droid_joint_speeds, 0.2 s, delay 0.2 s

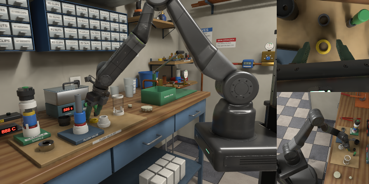R joints 8 46 90 -23 23 -139, 637 -172 51, 36 -20 -91, -48 -88 0, 62. Torso joints 499. Base. Camera 409 684 321, 1 -98 -19, -100 0 -3

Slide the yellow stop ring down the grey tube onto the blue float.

[0.01, 0.03, 0.03, -0.06, -0.05, 0.06, 0.44, 0.000, 0.000, 0.000, 0.00]
